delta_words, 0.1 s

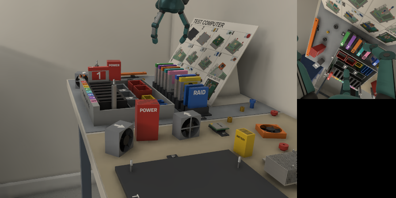R 68 121 1079, -6 98 17, 32 18 -93, 138, tips 0 -116 131, 50 29 153, -51 29 153. Base. Camera 331, 1 32 95, 100 -3 0

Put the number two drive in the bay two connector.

R right 16 away 4 tipaway 0 open 1t500500501i500500500m500500500 B500500500
